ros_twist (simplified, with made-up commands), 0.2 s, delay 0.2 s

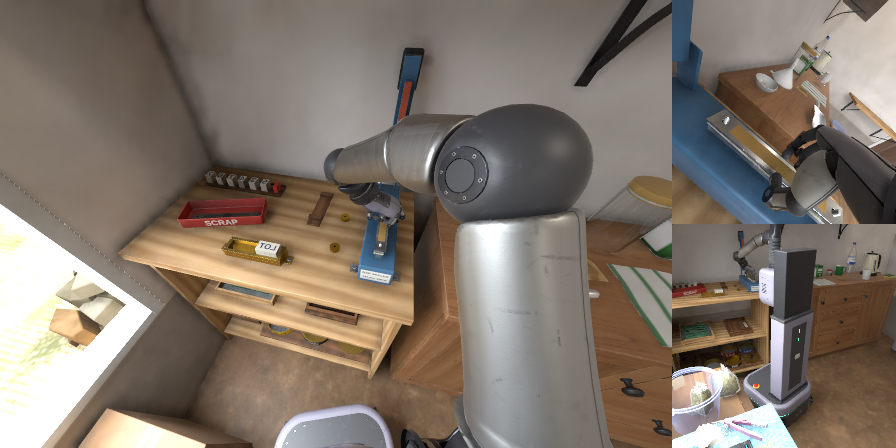R 512 -179 882, 18 -10 -98, -36 -93 3, 12, tips 14 22 91, 15 55 91, 5 37 53, -8 36 47. Base. Head -7 46. Camera 131 -11 1282, 69 -8 -72, -12 -99 0

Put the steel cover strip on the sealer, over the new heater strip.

twist: {linear: {x: 0.000, y: 0.000, z: 0.000}, angular: {x: 0.00, y: 0.00, z: 0.00}}
gripper: {position: 0.014}
thumb: {thumb_x: 0.000, thumb_y: -0.022, thumb_z: 0.007}
index: {index_x: -0.002, index_y: 0.025, index_z: 0.004}
middle: {middle_x: 0.000, middle_y: 0.000, middle_z: 0.000}
ring: {ring_x: 0.000, ring_y: 0.000, ring_z: 0.000}
cmd_vel: {linear: {x: 0.000, y: 0.000}, angular: {z: 0.00}}
head: {pan: 0.00, tilt: 0.00}
